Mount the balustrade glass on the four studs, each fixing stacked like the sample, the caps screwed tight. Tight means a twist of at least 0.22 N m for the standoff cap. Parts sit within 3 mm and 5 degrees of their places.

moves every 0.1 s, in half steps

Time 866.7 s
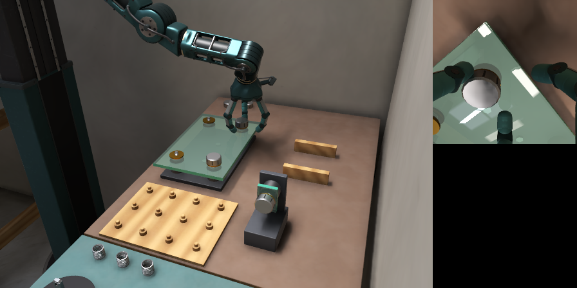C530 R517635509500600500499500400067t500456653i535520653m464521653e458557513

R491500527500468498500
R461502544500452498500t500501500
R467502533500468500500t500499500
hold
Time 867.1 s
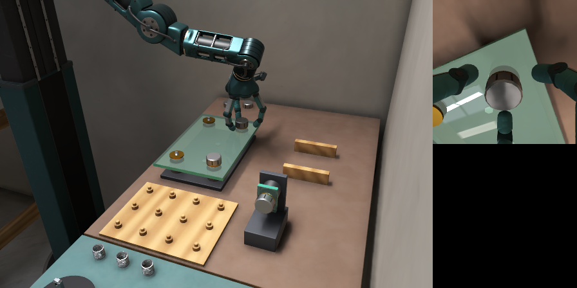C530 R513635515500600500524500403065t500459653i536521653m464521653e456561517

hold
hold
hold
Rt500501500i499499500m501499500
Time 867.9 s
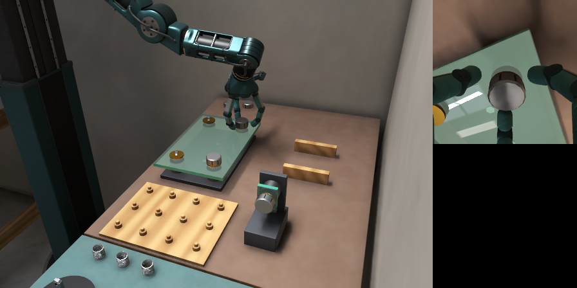C530 R513635515500600500524500403055t500463652i531518653m469518653e457561517

Rt500505500i495497500m505497500
Rt500505500i495497500m505497500
Rt500505500i495497500m505497500
Rt500505500i495497500m505497500
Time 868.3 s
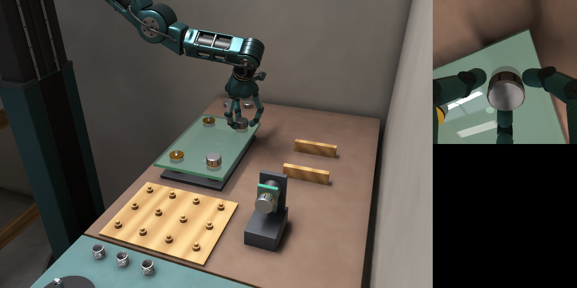C530 R513635515500600500524500403043t500469652i525515653m475515653e457561517

Rt500505500i495497500m505497500
Rt500505500i495497500m503499500
Rt500505500i499500499m501500499
Rt500505500i500500499
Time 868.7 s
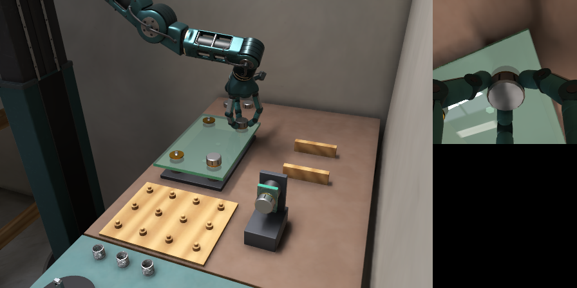C530 R513635515500600500524500403035t500476653i523513653m476514653e457561517

Rt500507497i489494495m512493495
Rt500518491i474485486m527485486
Rt500527484i462479474m538478474
Rt500529483i461478471m540477471
R500498500500524500500m539478471
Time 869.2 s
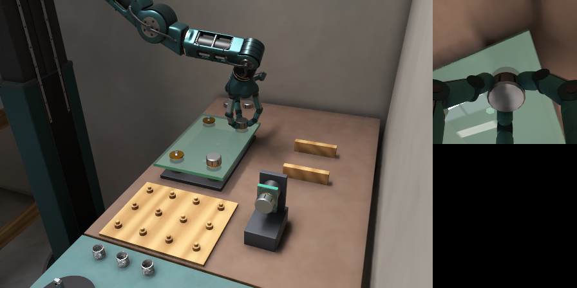C530 R514636515500600500521500402030t500478651i520512652m478513652e457561517

R500498498500560500500i463479472m539478471
R500498498500586500500t500527484i463479472
R500498498500598500500m540478471
R498498500500600498500
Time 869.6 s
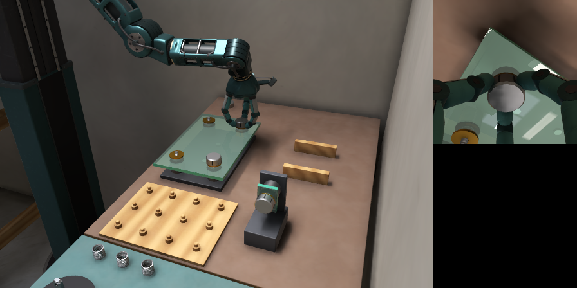C530 R514636515499600500458499409030t500478651i520512652m478513652e446571519

R498498500500596498500
R498498500500596500500
R498498502500600500500
R496498501500600498500i463480472m540478471
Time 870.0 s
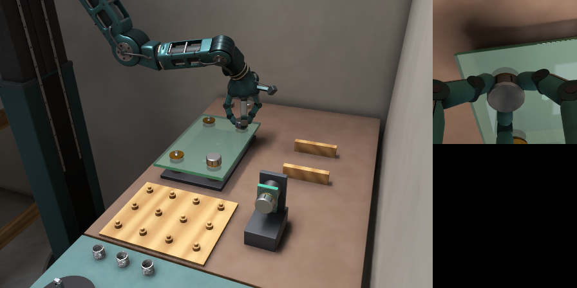C530 R514636515499600500409499460030t500479651i520511652m477513653e435578524

R495498503500598498500i463480473m540478471
R497498504500574498500i463480473m540478471
R501496504498536498500i463481473m540478471
Rt500531483i463481473m537480472
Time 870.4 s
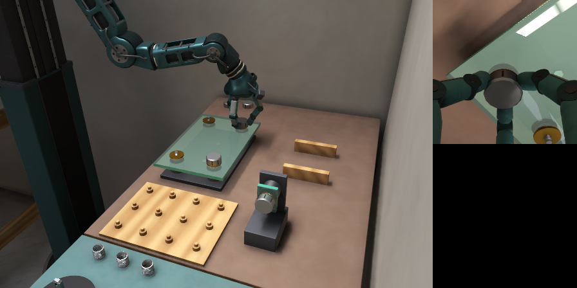C530 R513636515500600500400500498031t500475652i520511652m480511652e431581528

Ri463481474m536480473
Rt500530484i465481476m535481475
R508498501500506500500t500515494i481490491m519490491
R506498501500508500500t500499500i499500500m501500500
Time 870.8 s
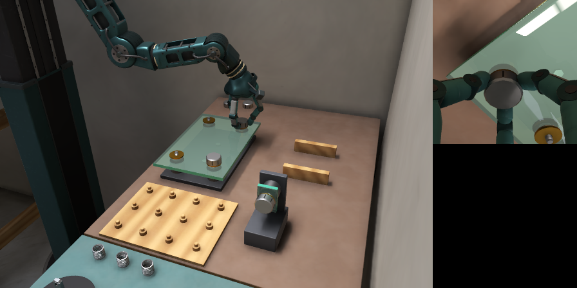C530 R513636515500600500400500500032t500474652i520512652m480512653e431581528

Ri501500500m499500500
R506498501498502500500t500499500m499501500
Rt500498500i500500499m499500499
R502500498500502500500t500496500i501500499m498501499
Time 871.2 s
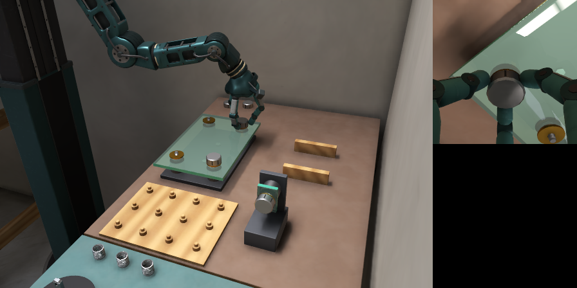C530 R514635515500600500400500501038t500472652i524514653m477513653e431581529

R502490498500504500500t500491500i508505499m491505499
R502474498t500489500i512507499m488507499
R499470516500496500500t500493500i512507499m491505500
R495476540500488500500i505503500
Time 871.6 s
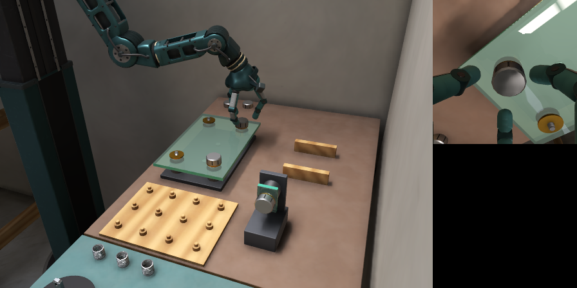C530 R514630517500600500400500500061t500462652i535520652m467519652e432581529

R489488567500480500500t500499500
R489500590500474500500
R487508599500472502500
R489512602500470502500
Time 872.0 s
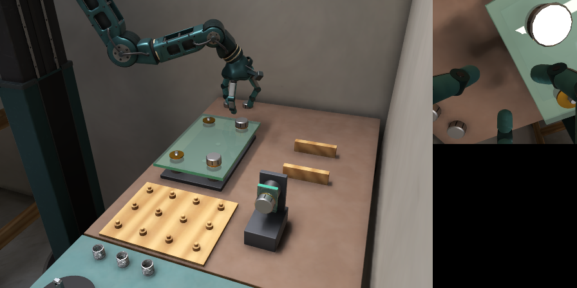C530 R511630537500600500402500481061t500461652i534520652m467519652e429582534

R489516602500468500500
R489518602502468500500
R489518602502468500500
R489518600500470500500
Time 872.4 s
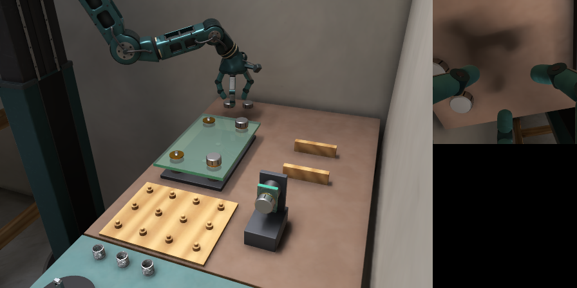C530 R509634560500600499410499457061t500461652i534520652m467519652e428582541

R488520595502472500500
R490520588502474500500
R493518572502478498500
R493516558502484498500
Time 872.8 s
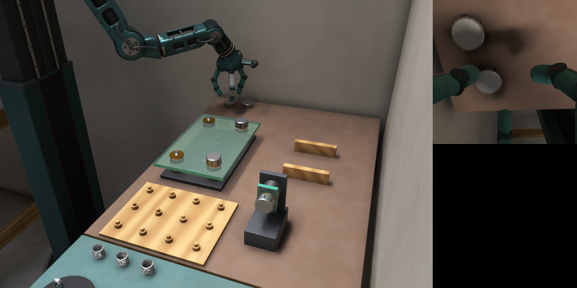C530 R507639578500600500419500441061t500461652i534520652m467519652e430581546

R494516544500488500500
R496514530500492500500
R499510516502496500500
R499506506502498500500
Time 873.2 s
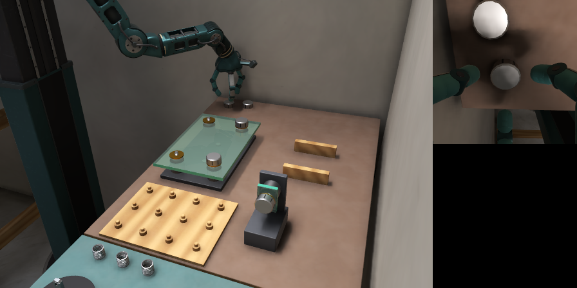C530 R506641584500600500422500437061t500461652i534520652m467519652e431580549

R500502500
hold
hold
hold
R500518500t500503500i498499500m503498500
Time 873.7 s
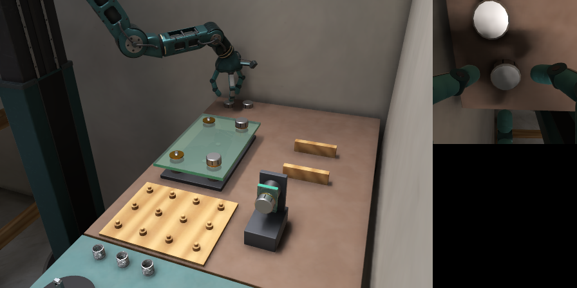C530 R506642584500600500422500437061t500461652i534520652m467519652e431580549

R500534498t500504500i496498500m504498500
R500534498t500504500m504498500
R502528500t500504500i496498500m504498500
R500518500t500504500i496498500m504498500
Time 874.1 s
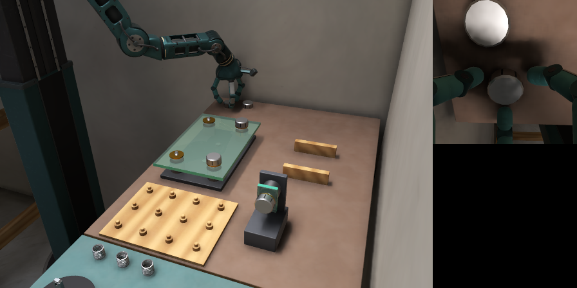C530 R506649583499600500422500437051t500466652i530517652m471517652e432580549

R500508500t500504500m504498500
R500504500t500504500i497498500m504498500
Rt500504500i497498500m504498500
Rt500504500i497498500m504498500
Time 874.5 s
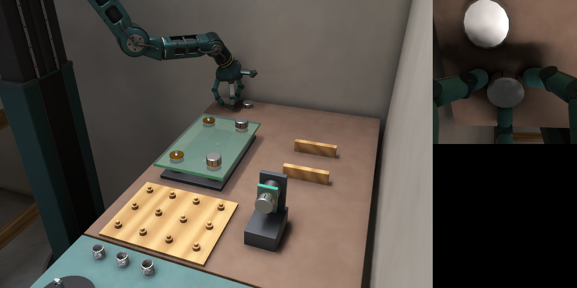C530 R506650583500600500422500437042t500471652i526515652m475514652e432580549

Rt500504500i497498500m504498500
Rt500504500i497498500m499500500
Rt500504501i497498501
Rt500499500i501500500m501499499
Rt500505498i493496497m509495497
Rt500511495i485491493m517490493
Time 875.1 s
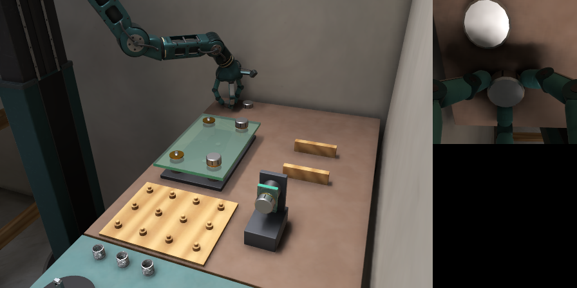C530 R506650583500600500422500437036t500475652i524514652m477513652e432580549

Rt500514494i483490492m518489492
R500500498t500510496i487492494m514492494
Rt500510496
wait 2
R497480495500498500500
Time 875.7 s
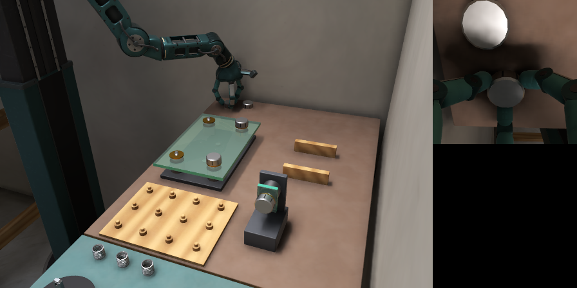C530 R506650583500600500422500437034t500475652i523513652m478513652e432580549

R494460487500494500500
R489452463500486500500
R479452437500480500500t500512495i486491493m516491493
R475452418500474500500t500513494i484490492m518490491
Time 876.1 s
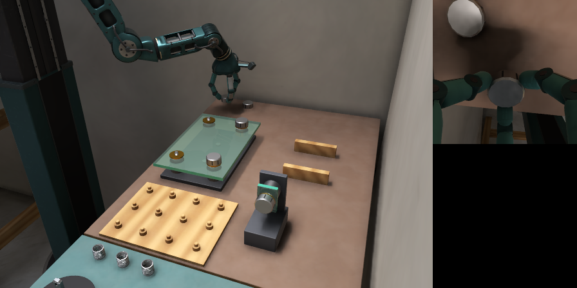C530 R503639573500600500430500428034t500476652i523513652m478513652e427582545

R472454409500468500500t500515493i482488490m520488490
R471456407500466502500t500516493i481488490m521488489
R471456407500466502500i481488490
R471458405500466502500i481488490
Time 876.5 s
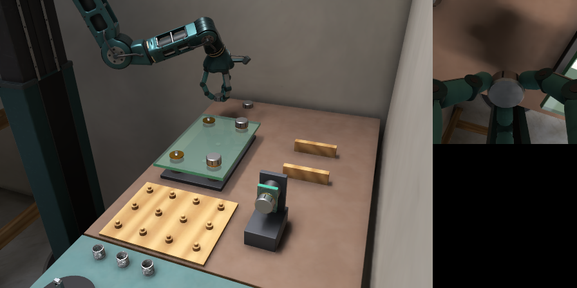C530 R497629553500600501451501413033t500476651i522513651m478513652e423584537

R471462405500468502500
R474466412498474502500
R476472420498480502500
R478478433500486502500
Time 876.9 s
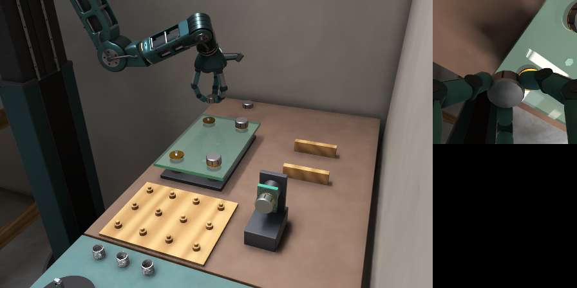C530 R491623534500600500468500405033t500476651i522513651m478513652e423584531

R482484446500492502500i482488491
R487492459500494502500
R493498472500496502500i482488491
R497500485i482488491
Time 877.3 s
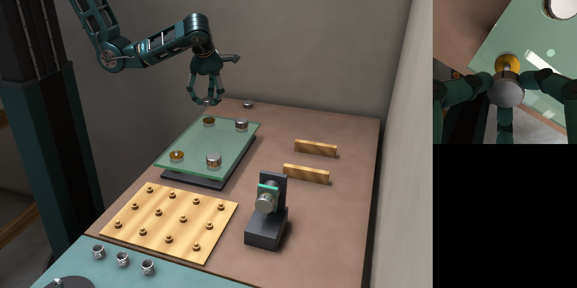C530 R488621526499600501471500404033t500476651i522513651m478513652e423584527

R499500496i482488491
Ri482488491
Ri482488491m521487489
Ri482488491m521487489
Ri482488491m521487489
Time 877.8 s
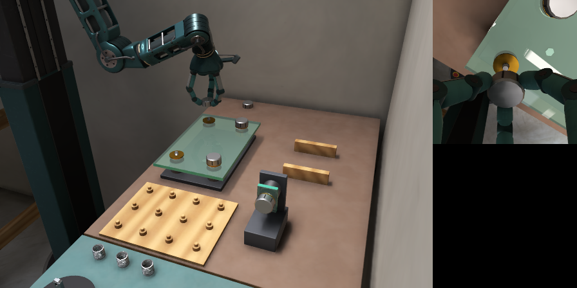C530 R488621526499600500471500404033t500476651i522513651m478513652e423584527

R500520500502498502500i482488491m521487489
R502556500504498509500i482488491m521487489
R502562500506500511500i482488491m521487489
R500538498i482488491m521487489
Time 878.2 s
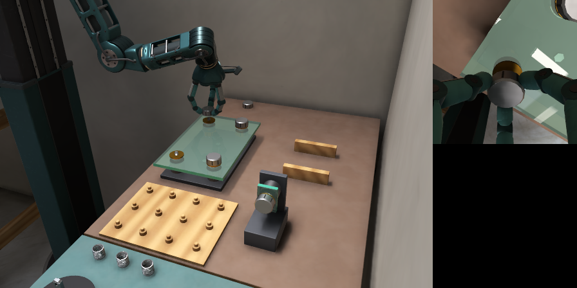C530 R488631526494600503472501404033t500476651i522513651m478513652e425583527

R500516498i482488491m521487489
R498508500i482488491m521487489
R500506500i483488491m521487489
R500506500i483488491m521487489
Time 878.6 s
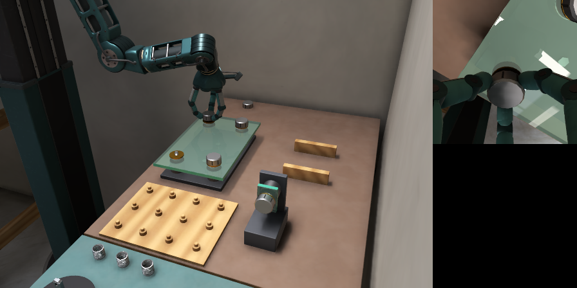C530 R488634526494600503472502404033t500476651i522513651m478513652e424583527

Ri483488491m521487489
Ri483488491m521487489
Ri483488491m521487489
Ri483488492m521487489
Ri484488492m521487489
R500502500500518500500i484488492m521487489
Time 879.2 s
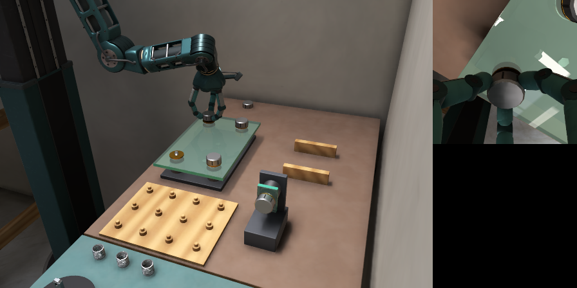C530 R488634526494600504470502404033t500476651i522512651m478513652e424583527

R500504500500550502500i484488492m521487489
R500504498500572502500i483488492m521487489
R500502498500578500500i484488492m521487489
R500502500500578500500i484488492m521487489
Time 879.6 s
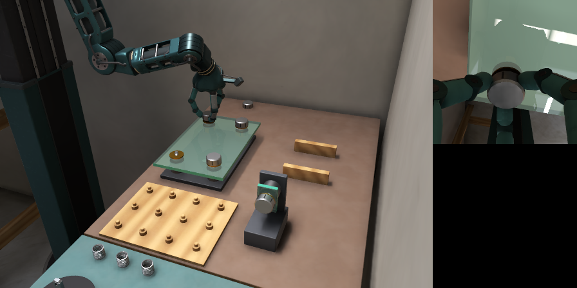C530 R488634526496600506427502432033t500476651i522512651m478513652e417586529

R500504500500580500500i484488492m521487489
R500504498500580500500i484487492m521486489
R500502500500578500500t500515494i484488492m521486489
R500502500498560500500i484488492m521486489
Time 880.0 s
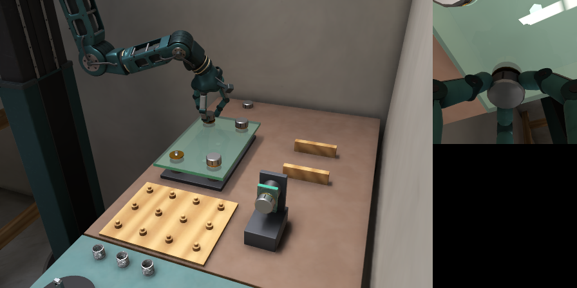C530 R488634526500600507402502483033t500476651i522513651m478513652e408588533

R500502500500530500500i484487492m520486489
Ri484487492m520486489
Ri484487492m520486489
Ri484487492m520486489
R500504500t500508497i492493496m511493495
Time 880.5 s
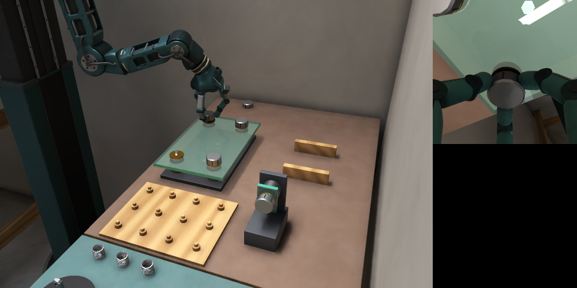C530 R488634526501600508401502490033t500476651i522513651m478513652e407588533

R500504500500504500500t500501500i499500500m501500500
Rt500499500i501500500m499500500
R500506500500498502500t500498500i501501500m499501500
Rt500498500i501501500m499501500
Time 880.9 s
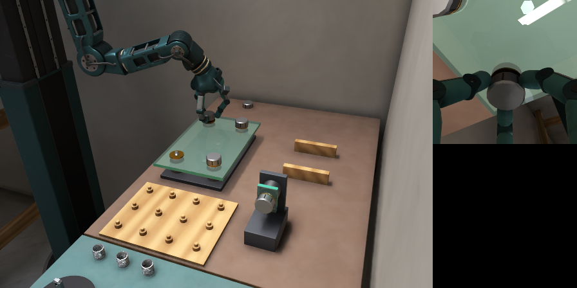C530 R488634526501600507400501491037t500474652i523514651m477514652e407588533

R498502500500502500500t500497500i502501500m498501500
Rt500491500i508505500m492505500
R498500500500498500500t500486500i512507501m489507500
Ri510506501
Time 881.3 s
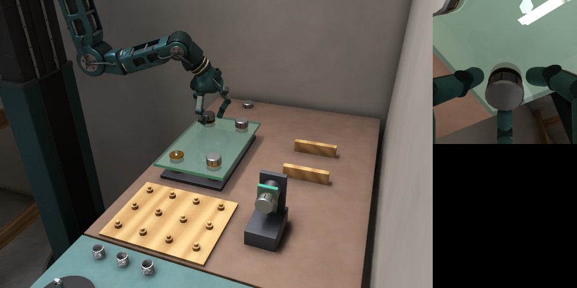C530 R488635526501600507400501491057t500463652i532518652m468518652e406588533

R500502500500502500500t500493501
R502502500496502501500
R500500500487498502500
R487498502488496500500
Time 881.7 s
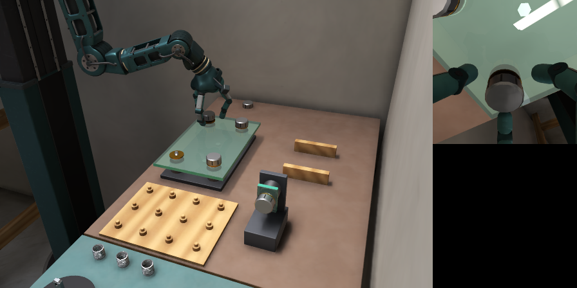C530 R488635525500600502400500490065t500459653i535520652m465520652e407588534

R465500502494494499500
R464500485498494500500
R481500458500494500500
R512502457500494502500t500504499
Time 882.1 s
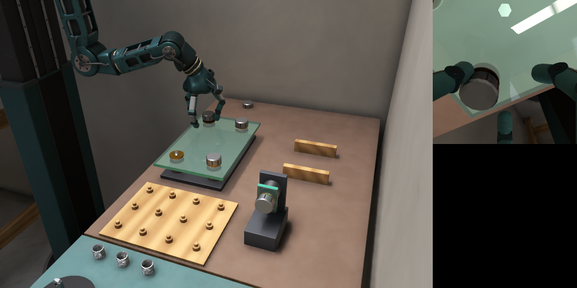C530 R483635520501600500401501486067t500456653i535520652m465520652e402589534

R550500485500494502500t500506499
R570498515500494500500t500502499
R565500533500492500500
R535498541498494498500t500499500
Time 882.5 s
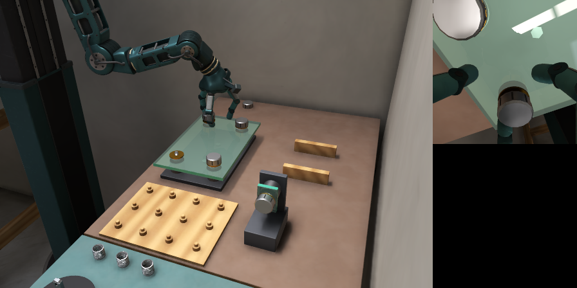C530 R495635524500600500402500480068t500459652i535520652m461523653e413587532

R486500550500494498500m506497499
R448500547500494500500
R435498535500494500500m501500500
R442500505502494500500
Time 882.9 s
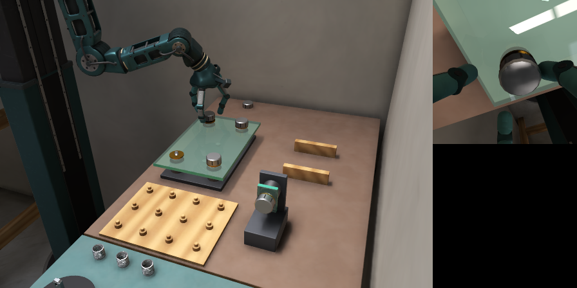C530 R485635532500600500403500476068t500459652i539522653m465520652e405588535

R467500461502494500500i494497499
R490500433500494500500i498499500
R505502428500494500500
R526504450500494502500
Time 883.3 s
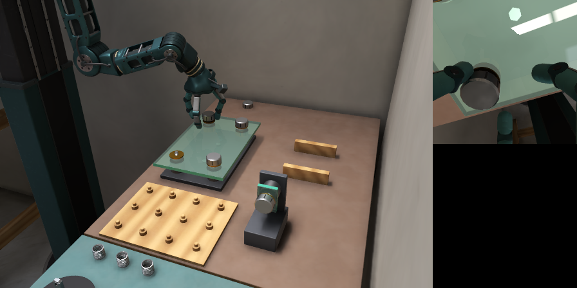C530 R484635520500600500404500471068t500456653i536521652m464520652e403588534

R550500491500494502500t500506499
R563498524500494500500t500502500
R557498543500494500500
R529498550498494498500
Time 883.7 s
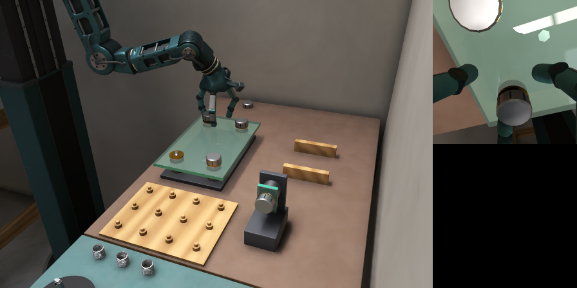C530 R495634525500600500406500466068t500459652i536521653m461523653e415587532

R481500547498494498500m506496500
R442502538500494500500m502499500
R430498524500494500500
R442500497502494500500
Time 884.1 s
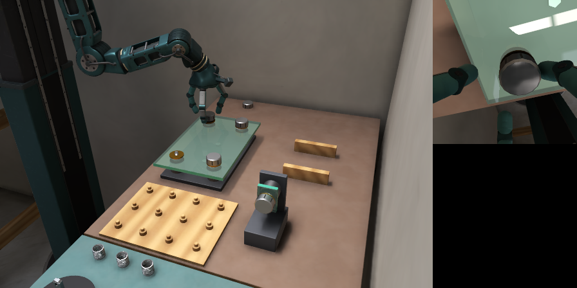C530 R484635532500600500408500461068t500459652i539522653m465520653e405588534

R472500456502494500500i494497499
R500502433500494500500i498499500
R517502430500494502500
R533502453500494502500
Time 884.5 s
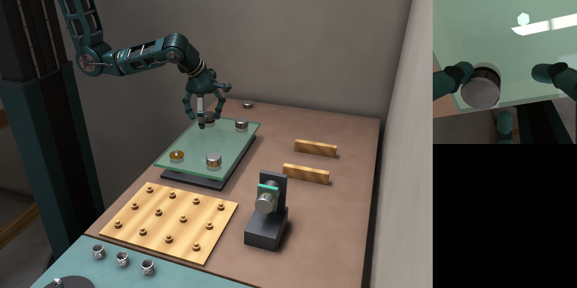C530 R485635519500600500410500457067t500456653i536521653m465520653e406588533

R551500497500494500500t500506499
R557498533500494500500t500502500
R549498552500494500500
R523498553498494498500t500499500
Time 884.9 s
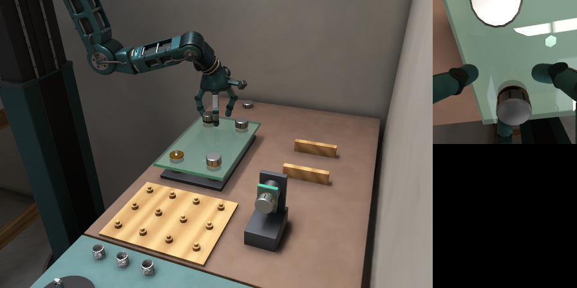C530 R495635526500600500412500452068t500459653i536521653m461523653e416586531

R473500544498494500500m506496499
R437502531500494500500m502499500
R428500515502494498500
R443500487502494500500
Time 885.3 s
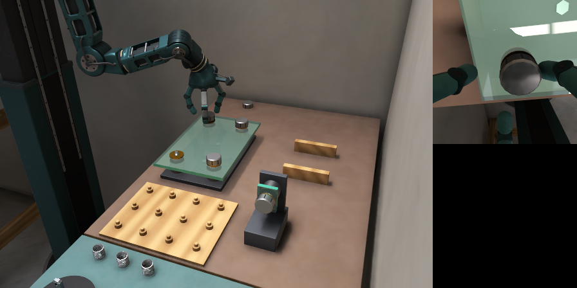C530 R484635531500600500414500448069t500458652i539523653m464521653e406588534

R476500453500494500500i494496499
R511500433500494502500i498499499
R529502434500494502500
R540502459500494502500t500505500
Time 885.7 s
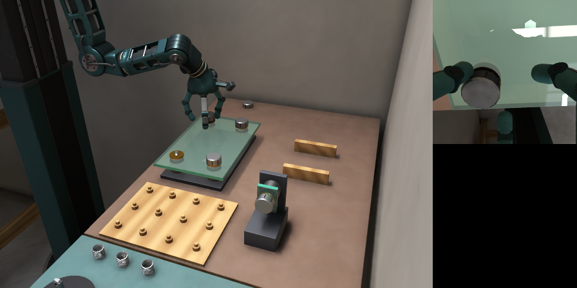C530 R486635519500600500417500444068t500456653i535520652m464521653e408588531

R550500505500494500500t500506499
R551498542500494500500t500502500
R542498559500494500500
R514498543500496498500
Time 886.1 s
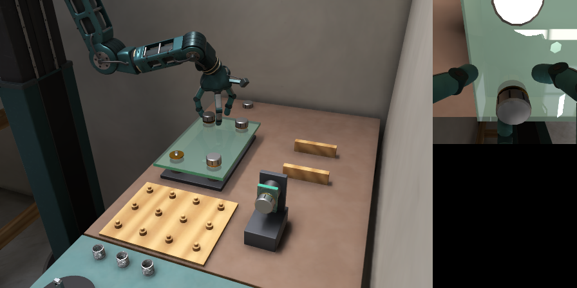C530 R495634527500600500420500440068t500459653i535520652m460523653e417586531

R468500506m506496499
R450502485500500500500
R470500486m501500500
hold
